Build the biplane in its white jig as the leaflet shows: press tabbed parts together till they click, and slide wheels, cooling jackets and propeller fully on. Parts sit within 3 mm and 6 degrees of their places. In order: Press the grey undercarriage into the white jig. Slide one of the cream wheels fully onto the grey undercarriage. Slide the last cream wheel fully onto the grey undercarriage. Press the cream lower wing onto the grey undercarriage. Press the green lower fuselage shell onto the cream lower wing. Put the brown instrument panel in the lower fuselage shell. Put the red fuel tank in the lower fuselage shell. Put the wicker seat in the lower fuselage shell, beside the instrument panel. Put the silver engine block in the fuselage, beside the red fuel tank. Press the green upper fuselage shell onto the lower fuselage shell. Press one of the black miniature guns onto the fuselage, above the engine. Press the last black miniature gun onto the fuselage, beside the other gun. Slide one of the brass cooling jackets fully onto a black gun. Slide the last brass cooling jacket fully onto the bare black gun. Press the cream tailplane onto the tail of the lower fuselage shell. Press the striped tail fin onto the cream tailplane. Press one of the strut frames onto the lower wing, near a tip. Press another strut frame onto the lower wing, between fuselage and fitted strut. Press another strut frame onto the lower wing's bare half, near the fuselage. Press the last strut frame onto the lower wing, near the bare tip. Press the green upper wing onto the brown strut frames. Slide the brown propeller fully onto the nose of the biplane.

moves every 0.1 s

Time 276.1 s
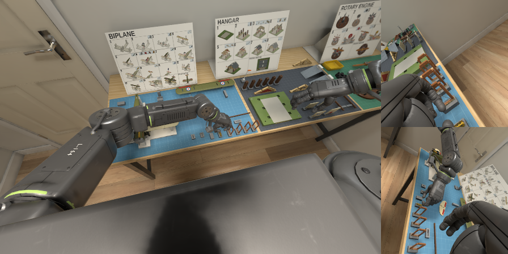C561 R593594318500600500405500530050t513508604i520570605m505570605r492534555l482533550e624538242 L534643321503599486402500478006t514474590i515447591m505463562r492467556l482467550e443584293 E488562

L499507499
L499509499
L499514499
L499517499
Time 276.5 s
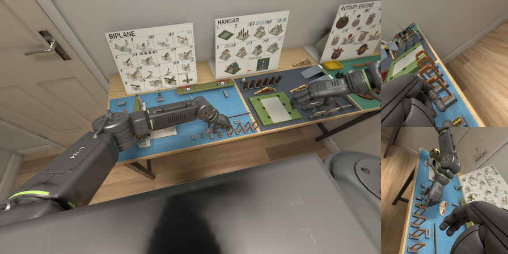C561 R593594318500600500405500530050t513508604i520570605m505570605r492534555l482533550e624538242 L534646321504599486403500478006t514474590i515447591m505463562r492467556l482467550e444587292 E488562

L499517499
L499515498
L499510498
L500505498
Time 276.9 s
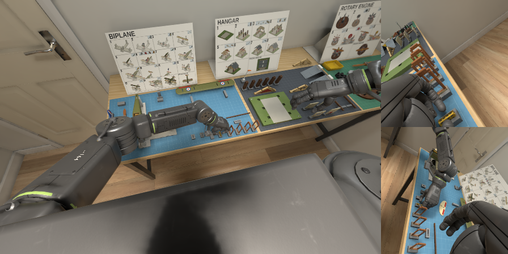C561 R593594318500600500405500530050t513508604i520570605m505570605r492534555l482533550e624538242 L533651321504599486403500478006t514474590i515447591m505463562r492467556l482467550e445590290 E488562

hold
hold
hold
Lt500498500i500502500
Lt500496500i500505500
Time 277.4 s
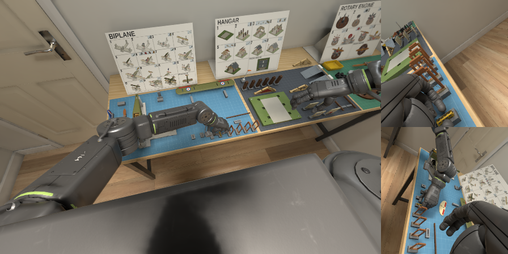C561 R593594318500600500405500530050t513508604i520570605m505570605r492534555l482533550e624538242 L534652321504599486403500478005t514473590i515448591m505463562r492467556l482467550e446590290 E488562

hold
Lt500497500i501505500
Lt500498500i501505500
Lt500497500i501505500
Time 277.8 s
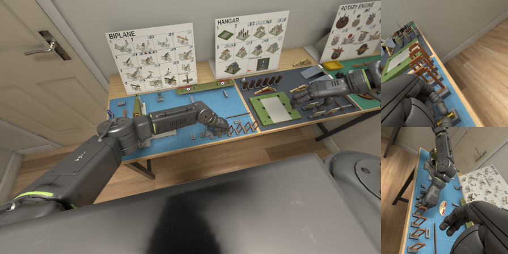C561 R593594318500600500405500530050t513508604i520570605m505570605r492534555l482533550e624538242 L534652321504599486403501478000t515470590i516454592m506463562r492467556l482467550e446590290 E488562

Lt500501500i500501500
Lt500498499i500502498m500500499r500500499l501500499
Lt500497498i500504497m500500497r500500497l501500498
hold
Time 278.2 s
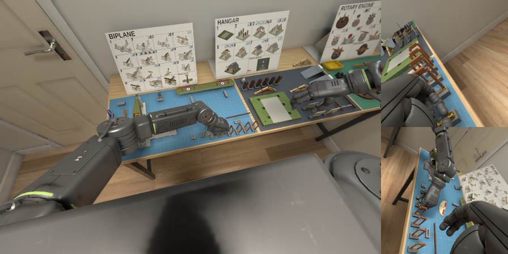C561 R593594318500600500405500530050t513508604i520570605m505570605r492534555l482533550e624538242 L534652321504599486403500478000t514470591i516454592m506463561r492467555l482467549e446590290 E488562

Lt501495498i501505498m500500497r500500497l501500498
L499499499m500500497l500500498
L499498499r500500498
Lm500500497r500500498l500500498
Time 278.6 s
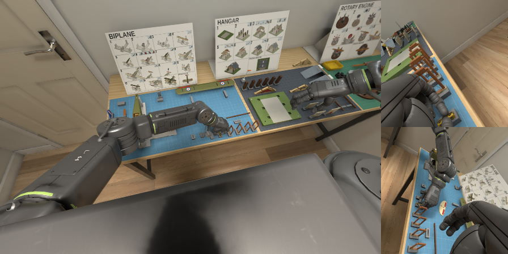C561 R593594318500600500405500530050t513508604i520570605m505570605r492534555l482533550e624538242 L534652321504599486403500478000t514470591i516454592m506463557r492467552l482467547e446590290 E488562

L499496499
L499493499
L499488499m500500498r500499498l500499499
L499482499
